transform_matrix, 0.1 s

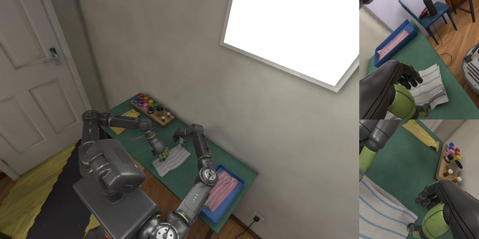R 538 141 65, 0 -1 -100, 1 100 -1, 43, tips 15 17 124, 21 74 125, 4 76 126, -12 75 122, -28 77 109. L 369 161 65, 1 -2 -100, 0 100 -2, 44, tips 15 -17 124, 21 -77 125, 4 -77 125, -12 -78 122, -28 -79 110. Base. Camera -62 -336 1076, 54 44 -72, 67 -74 5
right matrix: -1.000 0.014 -0.003 0.538 0.014 1.000 -0.009 0.141 0.002 -0.009 -1.000 0.065; gripper: 0.043; thumb: 0.015 0.017 0.124; index: 0.021 0.074 0.125; middle: 0.004 0.076 0.126; ring: -0.012 0.075 0.122; little: -0.028 0.077 0.109
left matrix: -1.000 0.004 0.008 0.369 0.004 1.000 -0.020 0.161 -0.008 -0.020 -1.000 0.065; gripper: 0.044; thumb: 0.015 -0.017 0.124; index: 0.021 -0.077 0.125; middle: 0.004 -0.077 0.125; ring: -0.012 -0.078 0.122; little: -0.028 -0.079 0.110
base: 0.000 0.000 0.000

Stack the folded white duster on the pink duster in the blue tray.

right matrix: -0.999 0.040 0.000 0.539 0.040 0.999 -0.021 0.144 -0.001 -0.021 -1.000 0.058; gripper: 0.036; thumb: 0.015 0.021 0.124; index: 0.021 0.070 0.125; middle: 0.004 0.070 0.126; ring: -0.012 0.070 0.122; little: -0.028 0.073 0.109
left matrix: -1.000 0.022 0.011 0.369 0.021 0.999 -0.033 0.163 -0.011 -0.033 -0.999 0.057; gripper: 0.037; thumb: 0.015 -0.021 0.124; index: 0.021 -0.072 0.125; middle: 0.004 -0.072 0.125; ring: -0.012 -0.073 0.122; little: -0.028 -0.075 0.109
